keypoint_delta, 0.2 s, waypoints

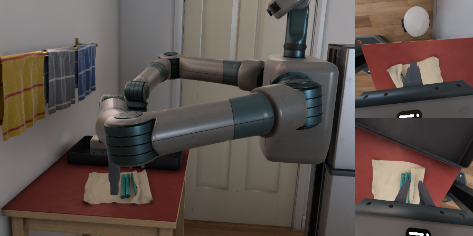R -127 482 1323, 0 100 0, 99 0 13, 31. L -173 491 1117, 0 100 6, -100 0 0, 0. Base. Camera 539, 1 23 97, 100 -3 0

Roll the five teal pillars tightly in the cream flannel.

R500500500500500500500500500 L538497512500501491500501494
